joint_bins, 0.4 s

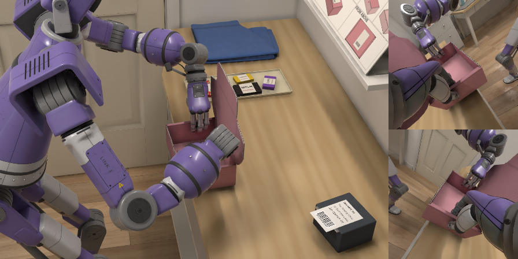R joints 52 35 -32 103 73 -82 -52, 433 -106 816, 0 0 -100, 1 100 0, 5, tips 15 36 124, 21 55 125, 4 56 125, -12 58 121. L joints 61 43 -47 101 83 -72 -54, 438 117 815, 0 0 -100, 2 100 0, 4, tips 15 -36 124, 21 -55 126, 4 -55 125, -12 -54 122. Torso joints 425. Base. Camera 143 -1427 2023, 15 78 -61, 98 -18 0

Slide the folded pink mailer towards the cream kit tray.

157 118 127 101 136 114 120 0 128 128 128 128 128 128 128 128 128 128 128 128 150 116 131 107 133 114 129 0 128 128 128 128 128 128 128 128 128 128 128 128 128 128 128 128
